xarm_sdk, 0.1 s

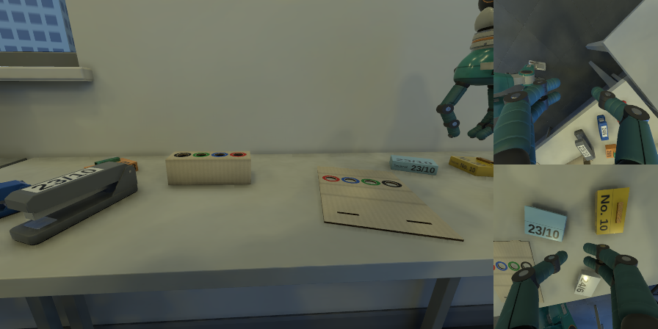R 283 -671 99, -1 1 -100, -72 -70 -1, 23, tips 0 -21 145, 12 19 147, -12 19 147. L 422 339 173, 1 0 -100, 98 17 1, 47, tips 0 33 145, 12 -31 147, -12 -31 146. Base. Head -34 18. Camera 168 -53 171, 78 -54 -31, -57 -82 0
right.set_servo_cartesian([283.3, -671.3, 99.5, -179.7, 0.8, -45.9])
right.set_gripper_position(157)
right.move_thumb(0.0, -21.1, 145.5)
right.move_index(11.5, 19.3, 146.9)
right.move_middle(-11.5, 19.2, 147.0)
left.set_servo_cartesian([422.0, 339.5, 172.8, 179.4, -0.2, 99.9])
left.set_gripper_position(315)
left.move_thumb(0.0, 32.7, 145.1)
left.move_index(11.5, -31.1, 146.9)
left.move_middle(-11.5, -31.2, 146.3)
base.move(0.0, 0.0, 0.0)
head.move(-34.5, 18.0)

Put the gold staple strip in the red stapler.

right.set_servo_cartesian([266.6, -720.6, 84.5, -180.0, 0.4, -45.2])
right.set_gripper_position(158)
right.move_thumb(0.0, -21.2, 145.5)
right.move_index(11.5, 19.4, 146.9)
right.move_middle(-11.5, 19.4, 146.9)
left.set_servo_cartesian([422.1, 339.4, 172.8, 179.4, -0.2, 99.9])
left.set_gripper_position(320)
left.move_thumb(0.0, 32.7, 145.2)
left.move_index(11.5, -31.5, 147.0)
left.move_middle(-11.5, -31.5, 146.3)
